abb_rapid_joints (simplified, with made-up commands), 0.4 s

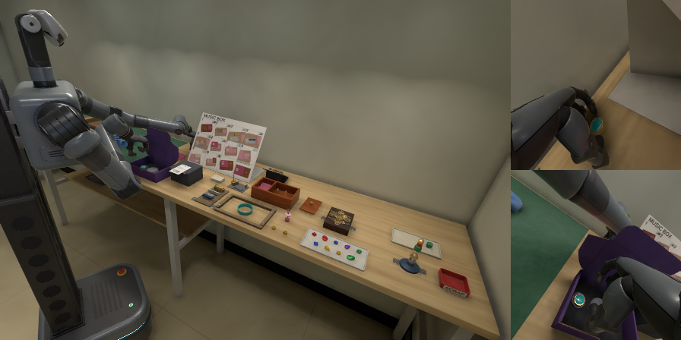R joints 28 -1 -76 110 -8 -98 67, 342 194 98, 0 5 -100, 95 32 2, 19, tips 17 21 108, 26 71 109, 6 44 75, -13 40 66. L joints 39 45 -44 67 42 -45 34, 721 330 4, 2 -4 -100, -100 -5 -2, 25, tips 17 -17 107, 27 -75 109, 6 -44 75, -13 -40 67. Torso joints 677. Base. Camera 111 -1121 670, 53 72 -45, 82 -56 7
T_ROB_R: MoveAbsJ [28.4,-0.7,-75.8,110.0,-7.7,-98.0,67.0], v10, fine, tool0;
T_ROB_R: g_MoveTo 19.5;
T_ROB_R: Set_thumb [16.8,21.3,108.0];
T_ROB_R: Set_index [26.2,70.9,108.6];
T_ROB_R: Set_middle [5.6,43.6,74.7];
T_ROB_R: Set_ring [-13.1,40.3,66.4];
T_ROB_L: MoveAbsJ [39.4,44.8,-44.1,67.1,42.3,-44.7,33.5], v10, fine, tool0;
T_ROB_L: g_MoveTo 25.5;
T_ROB_L: Set_thumb [17.4,-17.4,107.3];
T_ROB_L: Set_index [26.6,-75.2,108.9];
T_ROB_L: Set_middle [5.6,-43.5,75.0];
T_ROB_L: Set_ring [-13.1,-40.4,67.1];
Set_torso [677.0];
Set_base [0.0,0.0,0.0];

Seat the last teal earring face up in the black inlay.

T_ROB_R: MoveAbsJ [28.4,-0.7,-75.7,109.9,-7.6,-97.9,66.9], v10, fine, tool0;
T_ROB_R: g_MoveTo 20.1;
T_ROB_R: Set_thumb [16.7,21.2,108.0];
T_ROB_R: Set_index [26.1,71.0,108.5];
T_ROB_R: Set_middle [5.6,43.6,74.8];
T_ROB_R: Set_ring [-13.4,41.0,65.6];
T_ROB_L: MoveAbsJ [39.3,43.7,-44.5,65.3,42.0,-43.3,33.2], v30, fine, tool0;
T_ROB_L: g_MoveTo 25.7;
T_ROB_L: Set_thumb [17.4,-17.0,107.9];
T_ROB_L: Set_index [26.5,-75.6,108.8];
T_ROB_L: Set_middle [5.6,-43.6,75.1];
T_ROB_L: Set_ring [-13.1,-40.4,67.2];
Set_base [-0.2,0.0,0.0];
